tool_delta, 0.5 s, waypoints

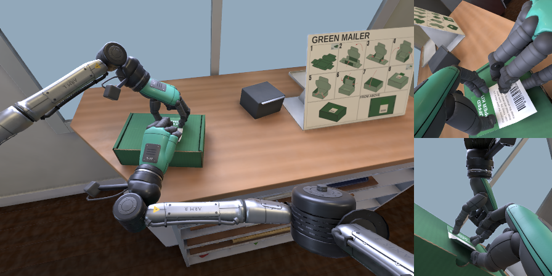R -108 368 357, 17 57 80, 7 -82 57, 28, tips 14 23 125, 23 66 126, 6 66 126, -10 40 66, -21 39 60. L -106 382 425, 3 100 2, -100 3 -5, 39, tips 15 -20 125, 24 -74 125, 6 -74 125, -10 -40 66, -22 -39 59. Base. Head 0 42. Camera 473, 0 73 69, 100 0 0

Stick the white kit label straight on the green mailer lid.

R496486470500500500495t501505499i500500500m500500500r500500500l500500500 L499501503500500500501t498501499m500500500r500500500l500500500 B500500500
